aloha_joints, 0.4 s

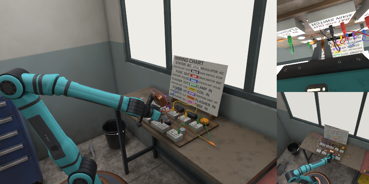R joints 64 -23 137 59 29 -75, 355 -395 92, 68 -44 -59, 55 84 0, 10. Base. Camera -547 -692 658, 83 40 -39, 40 -91 -10
[1.123, -0.405, 2.392, 1.026, 0.513, -1.301, 0.09, 0.000, 0.000, 0.000]

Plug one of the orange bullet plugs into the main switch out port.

[1.131, -0.403, 2.420, 1.090, 0.503, -1.374, 0.00, 0.000, 0.000, 0.000]
